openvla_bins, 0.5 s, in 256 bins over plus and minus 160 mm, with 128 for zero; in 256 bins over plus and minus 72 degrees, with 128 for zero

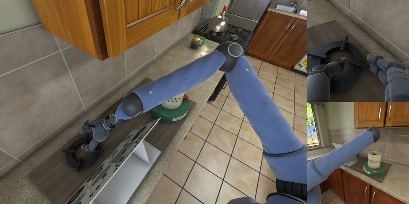R -331 180 729, -74 46 49, -15 -82 54, 55, tips 0 -37 177, 15 35 178, -15 45 179. Camera 739, 8 -66 -75

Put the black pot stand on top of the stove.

128 128 128 128 128 128 0 128 149 120 128 114 123 128 105 123
